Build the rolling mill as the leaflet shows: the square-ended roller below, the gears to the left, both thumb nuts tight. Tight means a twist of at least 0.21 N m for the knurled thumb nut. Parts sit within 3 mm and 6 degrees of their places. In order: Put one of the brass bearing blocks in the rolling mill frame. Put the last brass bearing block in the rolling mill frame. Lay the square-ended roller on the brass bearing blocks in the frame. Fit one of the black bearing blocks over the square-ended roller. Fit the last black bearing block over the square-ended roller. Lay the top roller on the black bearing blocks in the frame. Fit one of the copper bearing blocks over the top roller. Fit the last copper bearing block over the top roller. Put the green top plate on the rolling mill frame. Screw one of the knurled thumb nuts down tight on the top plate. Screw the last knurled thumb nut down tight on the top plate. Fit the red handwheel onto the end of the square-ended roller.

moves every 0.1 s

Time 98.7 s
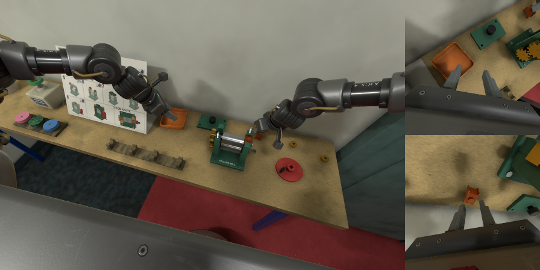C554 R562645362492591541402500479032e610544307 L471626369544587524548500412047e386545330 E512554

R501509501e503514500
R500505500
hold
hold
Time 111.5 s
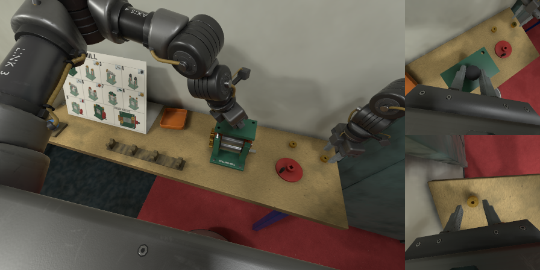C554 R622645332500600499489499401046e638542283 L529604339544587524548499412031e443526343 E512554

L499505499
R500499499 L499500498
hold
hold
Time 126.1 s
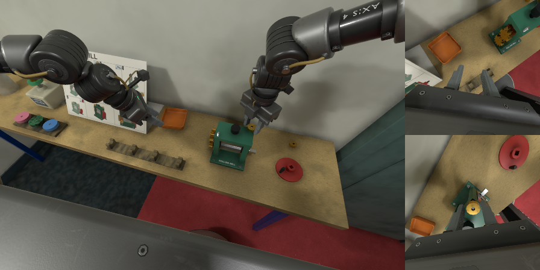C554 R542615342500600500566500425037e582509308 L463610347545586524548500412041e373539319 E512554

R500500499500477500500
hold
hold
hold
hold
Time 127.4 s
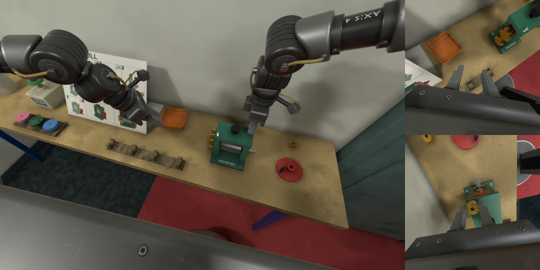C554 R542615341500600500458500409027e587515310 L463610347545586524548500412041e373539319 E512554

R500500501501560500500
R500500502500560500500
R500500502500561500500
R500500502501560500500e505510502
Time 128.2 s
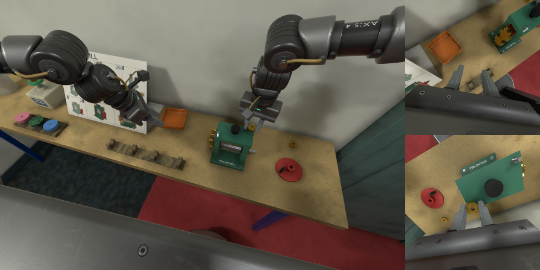C554 R542615341500600500416500554027e591523312 L463610347545586524548500412041e373540319 E512554

R501500502500561499500e499499500
R501500502500561500500e499499500
R501500501500560499500e499498500
R501500501500560499500e499499500
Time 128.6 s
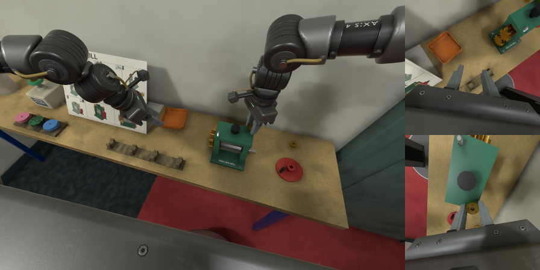C554 R542615342500600500486500599027e591523312 L463610347545586524548500412041e373539319 E512554

R501500501500560500500
R501500501500560500500e499499500
R501500501500560500500
R501500501500559500500e500500500
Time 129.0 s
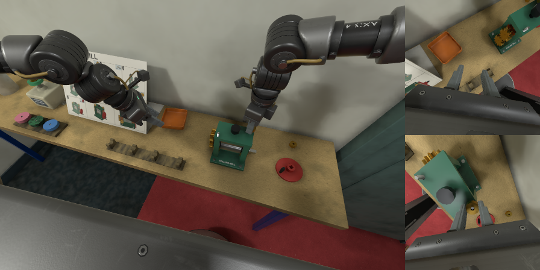C554 R542615342500600500557500582027e591524312 L463610347545586524548500412041e373539319 E512554

R501500501499560500500e499498500
R501500501500560500500
R501500500500547500500
R501500500500524500500
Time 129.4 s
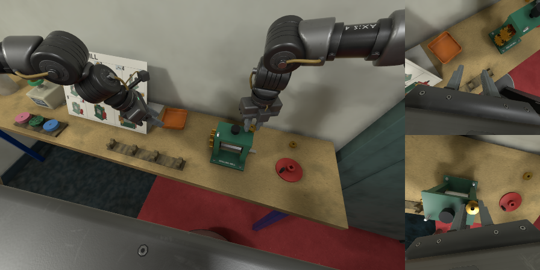C554 R542615342500600500600500506027e592526312 L463610347545586524548500412041e373540319 E512554

R501500500500507500500
hold
hold
R501500500500499500510
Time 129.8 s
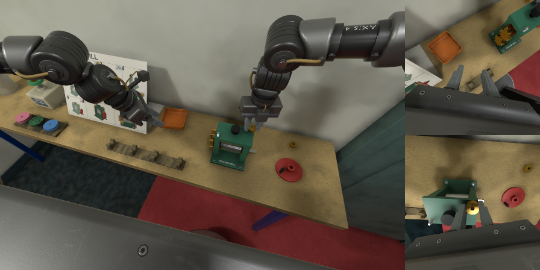C554 R542615342500600500600500500027e592526312 L463610347545586524548500412041e373540319 E512554

hold
hold
R500500500
R499500500500496500500
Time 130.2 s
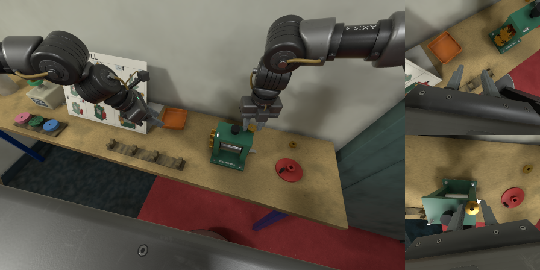C554 R542615342500600500600500501037e592526312 L463610347545586524548500412041e373540319 E512554

R499499500500477500500e496492499
R500499500500455500500
R500499500500443500500
R500500499500442500500e494488498
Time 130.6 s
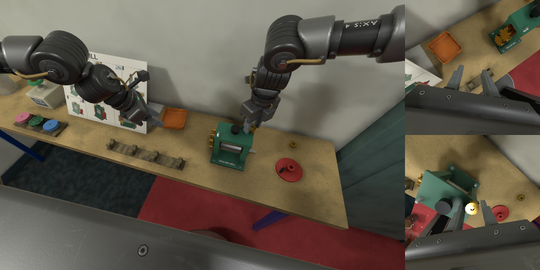C554 R542615342500600500580500560037e591523311 L463610347545586524548500412041e373540319 E512554

R501500500500442500500
R501500500500441500500
R500500500500441500500e493489498
R500500499500441500500
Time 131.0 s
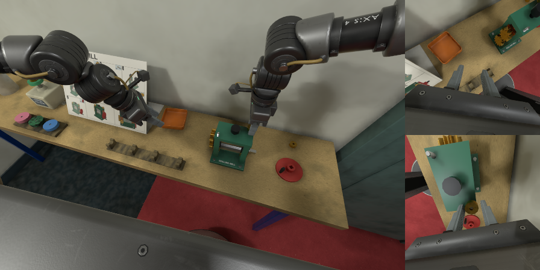C554 R542615342500600500519500598037e588518310 L463610347545586524548500412041e373540319 E512554

R500499499500441500500
R500499500500442500500e492487497
R500500501500442500500
R500500500500442500500
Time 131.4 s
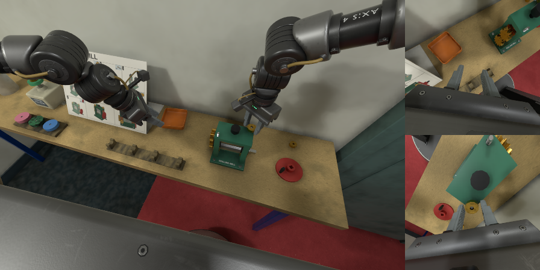C554 R542615342500600500439500580037e585513309 L463610347545586524548500412041e373540319 E512554

R500500500500441500500
R500500500500441500500e497494498
R500500499500441500500e500498499
R500499499500442500500e502500500
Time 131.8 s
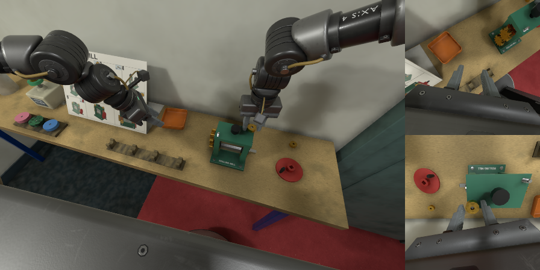C554 R542615342500600500400500496037e583510309 L463610347545586524548500412041e373540319 E512554

R500499500500441501500e502500500
R500500500500441501500e501500500
R501500500500441500500e500501500
R500500500501441500500e500501500
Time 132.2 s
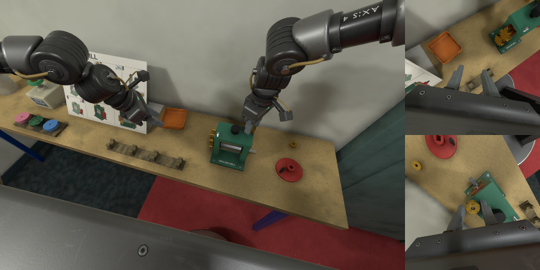C554 R542615342500600500437500423037e583510309 L463610347545586524548500412041e373540319 E512554

R500500500500441500500e500500500
R500500500500442500500e500500500
R500500500500441500500e500500500
R500500500500442500500e501500500
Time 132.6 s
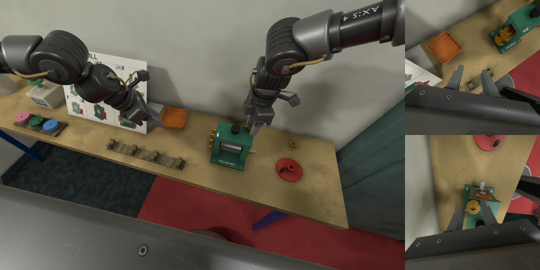C554 R542615342500600500516500401037e583511309 L463610347545586524548500412041e373540319 E512554

R500500500500442500500
R500500500500445500463
R500500499500464500500
R500499499500486500500
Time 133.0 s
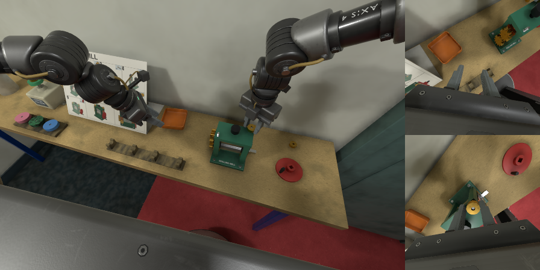C554 R543615342500600500571500429027e582509308 L463610347545586524548500412041e373540319 E512554

hold
hold
hold
R500500501500504500500
R500500501500523500500
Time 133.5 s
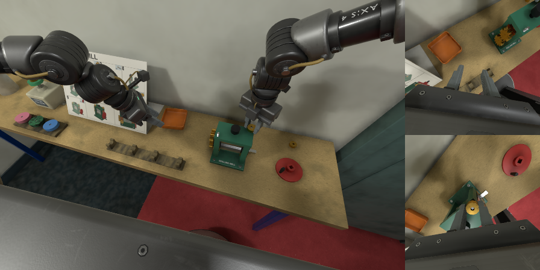C554 R542615342500600500570500428027e582509308 L463610347545586524548500412041e373540319 E512554

R500500501500545500500
R500500501500557500500
R500500501500559500500
R500500501500560500500e508510502
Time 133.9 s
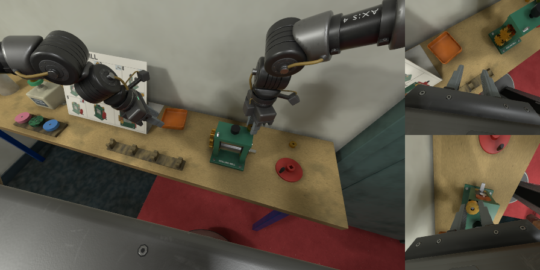C554 R542615342500600500506500400027e585513309 L463610347545586524548500412041e373540319 E512554

R500500501500560500500
R500500501500560500500
R500500501500559500500
R500500502500560500500
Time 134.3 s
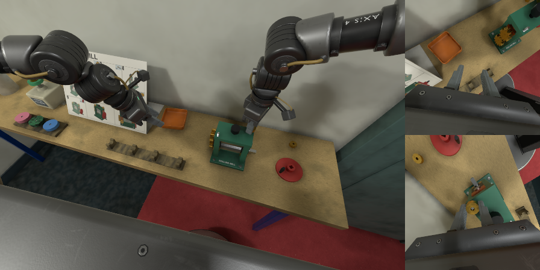C554 R542615341500600500429500429027e588518310 L463610347545586524548500412041e373540319 E512554

R500500502500560500500e505510502
R500500502500560500500
R500500502500559500500
R500500502500560500500
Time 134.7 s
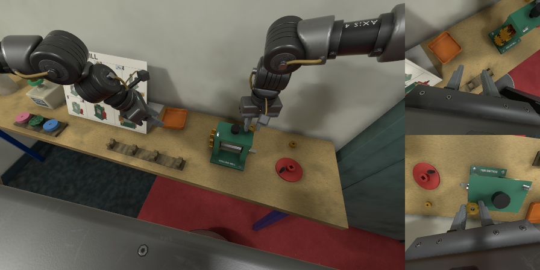C554 R542615341500600500400500507027e591523311 L463610347545586524548500412041e373540319 E512554

R501500502500559500500e501504501
R501500502500560500500e499499500
R501500502500560500500e499499500
R501500502500561500500e498499500
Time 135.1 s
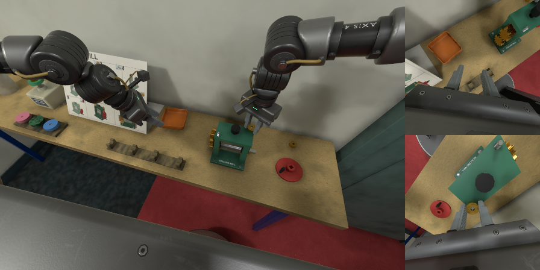C554 R542615342500600500439500579027e591524312 L463610347545586524548500412041e373540319 E512554

R501500502500560500500
R501500501500560500500e499500500
R501500501500559500500e499498500
R501500501500560500500e499498500
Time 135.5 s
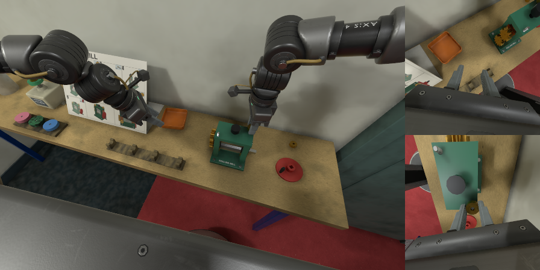C554 R542615341500600500518500598027e591524312 L463610347545586524548500412041e373540319 E512554

R501500501500560500500e499499500
R501500501500559500500
R501500501500559500500e500500500
R501500501500559500500e499499500
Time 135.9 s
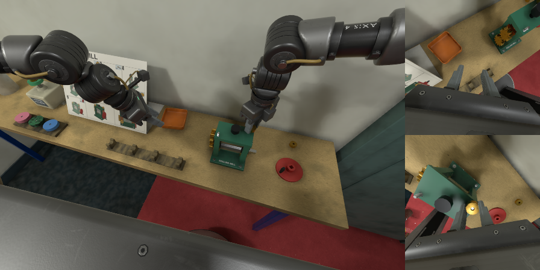C554 R542615342500600500586500551027e591524312 L463610347545586524548500412041e373540319 E512554

R501500500500555500500
R501500500500536500500
R501500500500515500500
hold
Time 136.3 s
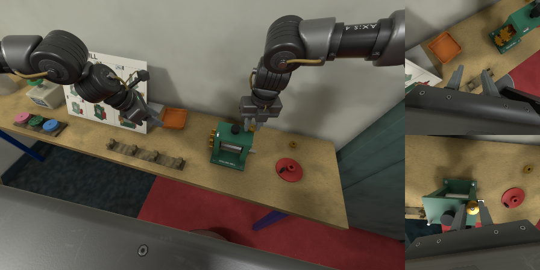C554 R542615341500600500600500500027e592525312 L463610347545586524548500412041e373540319 E512554

hold
hold
R501500500500499500510
hold
hold
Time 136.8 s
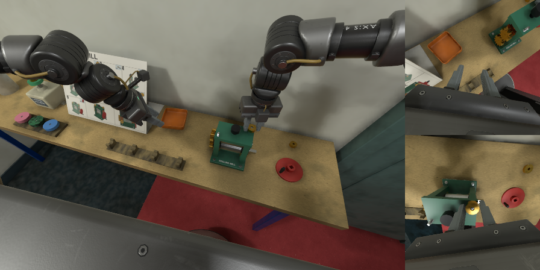C554 R543615342500600500600500501037e592525312 L463610347545586524548500412041e373540319 E512554

hold
R499499500500488500500
R499499500500465500500e496491499
R500500500500448500500
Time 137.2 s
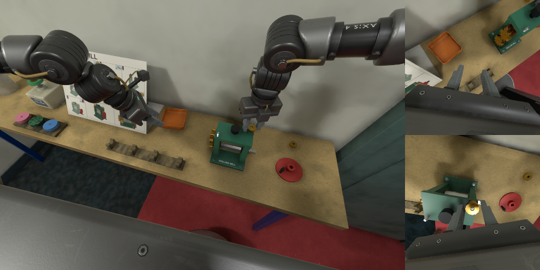C554 R542615342500600500598500522037e591524311 L463610347545586524548500412041e373540319 E512554

R500500500500442500500
R500500499500441500500e494488498
R500499500500441500500
R500500499500441500500
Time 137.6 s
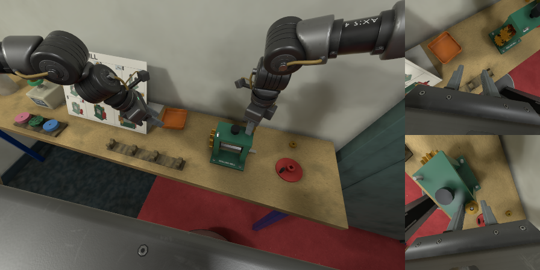C554 R542615342500600500548500587037e589519311 L463610347545586524548500412041e373540319 E512554

R500500500500441500500e493487497
R501500500500442500500
R500499500500442500500
R500500500500442500500
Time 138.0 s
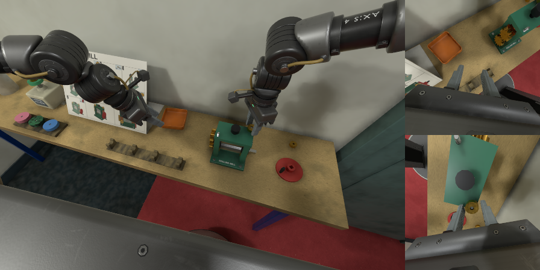C554 R543615342500600500477500597037e586515310 L463610347545586524548500412041e373540319 E512554

R500500500500441500500e490487497
R500500500500441500500
R500499500501441500500e497495499
R500500499501442500500
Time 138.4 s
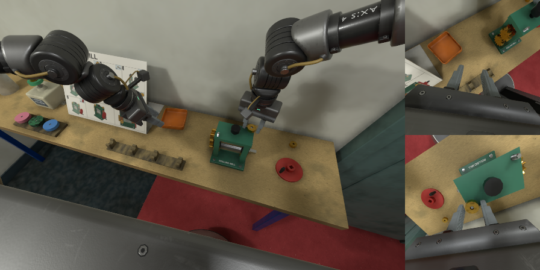C554 R542615342500600500407500537037e583511309 L463610347545586524548500412041e373540319 E512554

R501500500500442500500e502502500
R501500500500441500500
R500500500500441500500e502502500
R500499500500440500500
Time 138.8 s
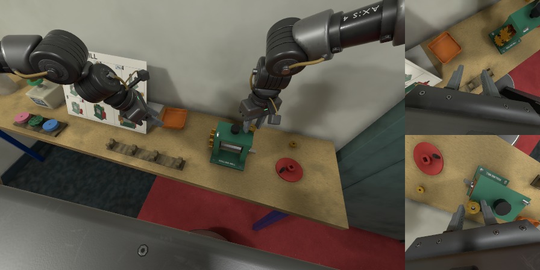C554 R542615342500600500411500455037e583510309 L463610347545586524548500412041e373539319 E512554

R500500499500442500500e502502501
R500500500500441500500
R500500500500441500500e502503501
R500499500500442500500
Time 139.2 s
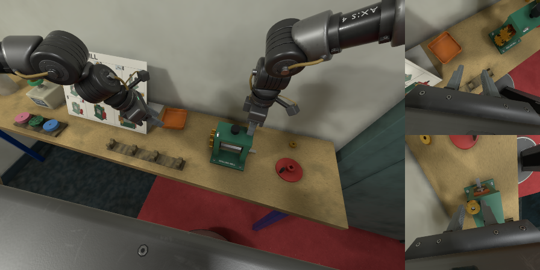C554 R542615342500600500474500404037e583511309 L463610347545586524548500412041e373540319 E512554

R500500499500441500500e501501500
R500500500500441500500
R500500500500441500500e501501500
R500499500500454500463
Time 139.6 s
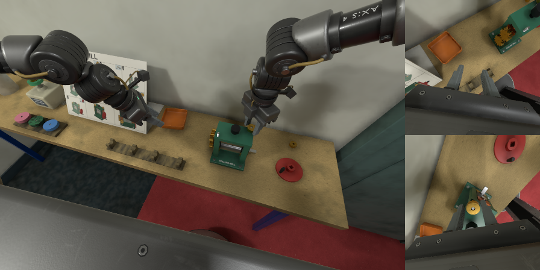C554 R542615342500600500555500416037e583510309 L463610347545586524548500412041e373540319 E512554

R500500500500476500500
R500500500
hold
hold
hold
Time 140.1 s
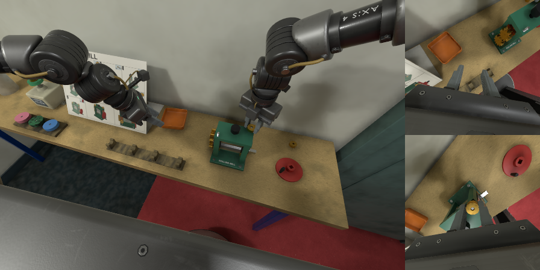C554 R542615342500600500571500430027e583510309 L463610347545586524548500412041e373539319 E512554

R500500500500513500500
R500500500500535500500
R500500500500552500500
R500500500500558500500
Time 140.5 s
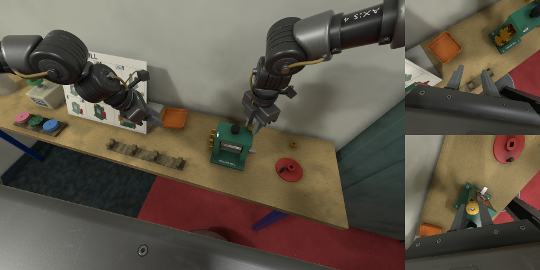C554 R543615341500600500536500407027e585513309 L463610347545586524548500412041e373539319 E512554

R499500501500559500500
R499500501500559500500
R499500501500559500500
R499500501500559500500
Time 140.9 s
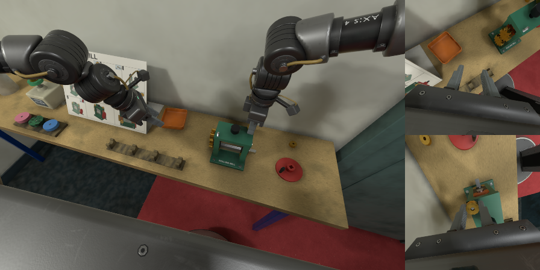C554 R542615341500600500454500411027e588518311 L463610347545586524548500412041e373539319 E512554

R499500502500559500500
R500500502500559500500e504510502
R500500502500559500500
R500500502500559500500
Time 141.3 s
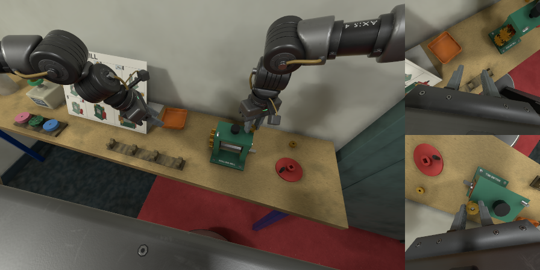C554 R542615341500600500403500475027e591523312 L463610347545586524548500412041e373539319 E512554

R500500502500559500500e500500500
R501500502500559500500
R501500502500559500500e499499500
R501500502500559500500e499499500
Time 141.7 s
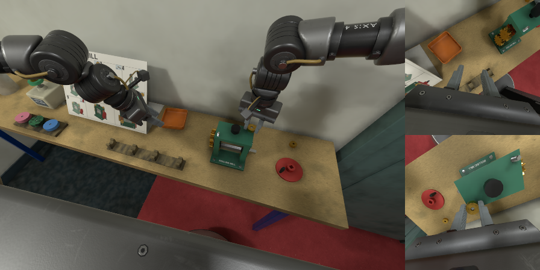C554 R542615341500600500417500556027e591524312 L463610347545586524548500412041e373540319 E512554

R501500502500559499500e500500500
R501500502500559499500e498498500
R502500502500559499500
R502500502500559499500e499499500
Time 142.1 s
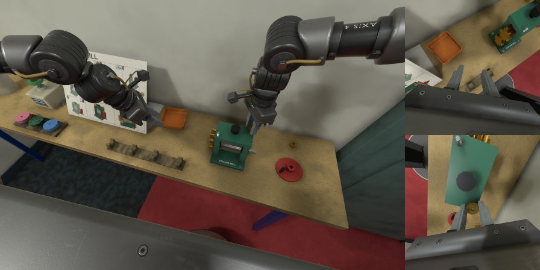C554 R542615342500600500488500599027e591524312 L463610347545586524548500412041e373540319 E512554

R502500501500558500500e499498500
R502500501500559500500e498498500
R502500501500559500500e498498500
R502500500499559500500
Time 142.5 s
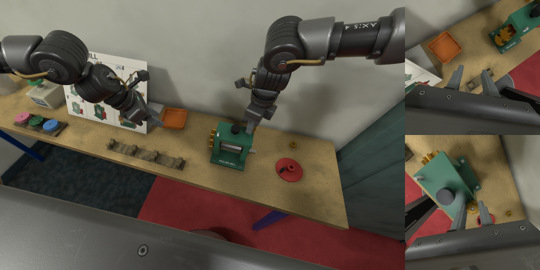C554 R542615342500600500557500582027e591524312 L463610347545586524548500412041e373540319 E512554

R501500500499559500500e503507501
R501500500499559500500e501501500
R501500500500547500500
R501500500500525500500e499498500
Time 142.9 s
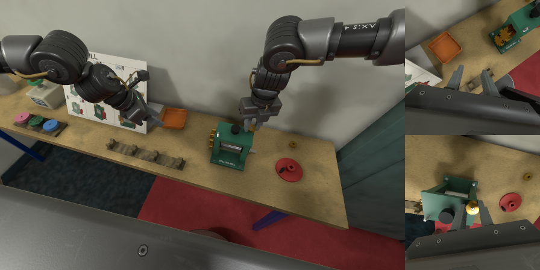C554 R542616342500600500600500507027e591525312 L463610347545586524548500412041e373540319 E512554

hold
hold
hold
R501500500500500500510
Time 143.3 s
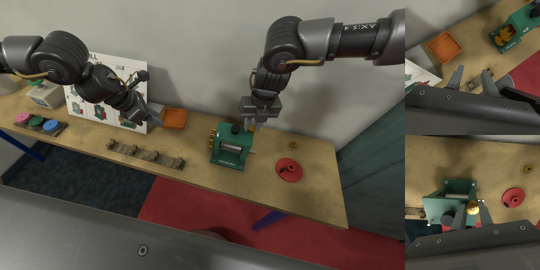C554 R542616342500600500600500501027e591525312 L463610347545586524548500412041e373540319 E512554

hold
hold
hold
R499500500500487500500
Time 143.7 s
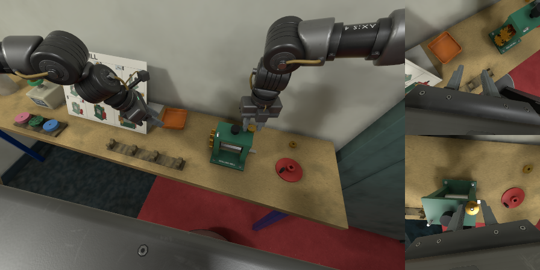C554 R543616342500600500600500502037e591525312 L463610347545586524548500412041e373540319 E512554

R499500500500464500500
R500500499500447500500e495489498
R500500499500442500500
R500499500500440500500
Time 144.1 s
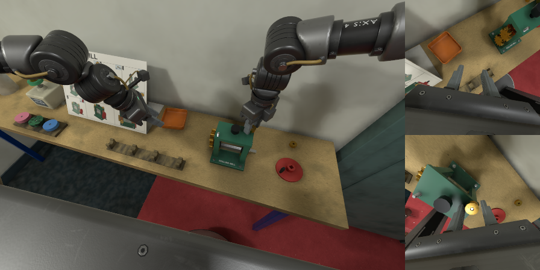C554 R542616342500600500572500569037e590521311 L463610347545586524548500412041e373540319 E512554

R500499500500440500500e493488498
R500500500500441500500
R500500499500441500500
R500500499500441500500e492487497
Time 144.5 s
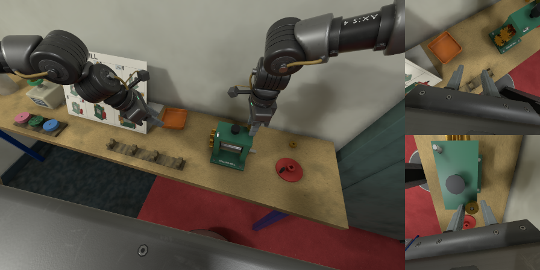C554 R542616342500600500495500600037e587517310 L463610347545586524548500412041e373540319 E512554

R501500500500440500500
R500499500500441500500
R500499500500441500500
R500500500500441500500e496495499
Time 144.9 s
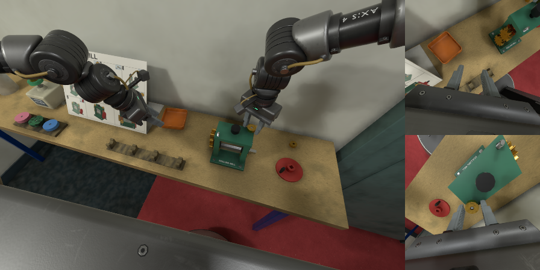C554 R543615342500600500421500562037e584512309 L463610347545586524548500412041e373539319 E512554

R500500500500441500500
R500500500500440500500e501500500
R500500500500440500500
R501500500500440500500e503502500
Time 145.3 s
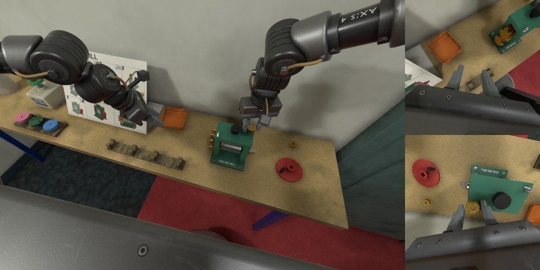C554 R542616342500600500402500481037e583511309 L463610347545586524548500412041e373540319 E512554

R500500500500441500500
R500500500500441501500e502501500
R500499500500441501500
R501500500500441500500e502501500
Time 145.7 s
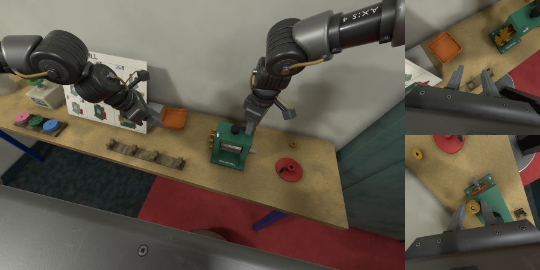C554 R542615342500600500450500413037e583511309 L463610347545586524548500412041e373540319 E512554

R500500499500441500500
R500500499500453500463e501501500
R500499500500476500500
R500500500500493500500
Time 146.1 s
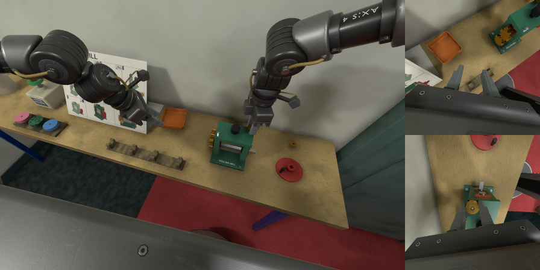C554 R542615341500600500501500400027e584511309 L463610347545586524548500412041e373539319 E512554

hold
R500500501500513500500
R500500501500536500500
R500500501500554500500
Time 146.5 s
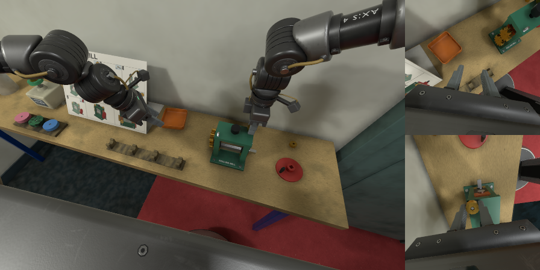C554 R542615341500600500470500405027e584512309 L463610347545586524548500412041e373539319 E512554

R501500501500560500500
R501500501500561500500
R501500501500562500500e506511503
R501500501500561500500
